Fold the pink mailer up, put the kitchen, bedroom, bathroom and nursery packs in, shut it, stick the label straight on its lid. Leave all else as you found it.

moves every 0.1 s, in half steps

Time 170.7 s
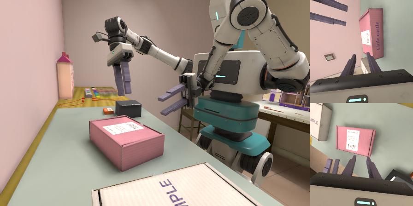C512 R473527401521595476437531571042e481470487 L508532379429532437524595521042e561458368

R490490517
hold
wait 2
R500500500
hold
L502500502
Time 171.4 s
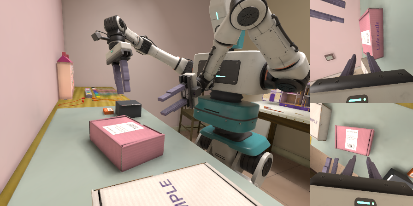C512 R472526402521595477437531571042e482470489 L508532379429532437524595522042e561458368

hold
hold
hold
hold
hold
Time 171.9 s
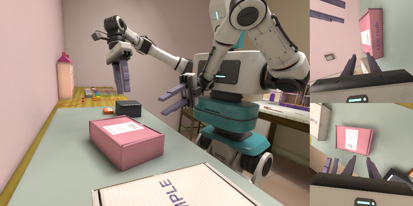C512 R472526402520595477437531571042e482470489 L508532379429532437524595522042e560458368

hold
hold
hold
hold
hold
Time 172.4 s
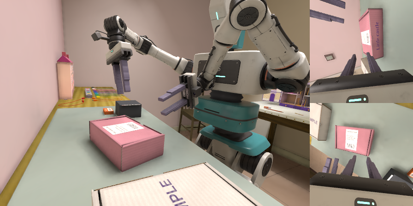C512 R472526402520595477437531571042e482470489 L508532379429532437524595522042e560458368

done
